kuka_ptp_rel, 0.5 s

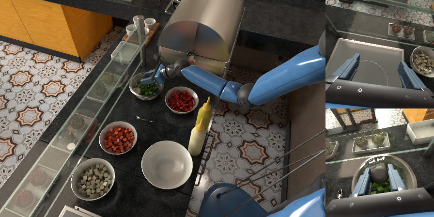R joints 17 19 71 25 -40 149, 712 -350 118, 81 3 -58, 4 -100 0, 40. L joints 32 18 100 23 -78 151, 613 453 237, 70 0 -71, 0 -100 0, 94. Torso joints 833. Camera 348 414 999, 20 -56 -80, -94 -35 1

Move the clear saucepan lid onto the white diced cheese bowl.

R: PTP_REL {A1 -0.40, A2 -3.94, A3 14.84, A4 -2.06, A5 -11.12, A6 3.07}
R: GRIP(30.3)
L: PTP_REL {A1 0.16, A2 -0.10, A3 0.19, A4 0.15, A5 -0.09, A6 -0.09}
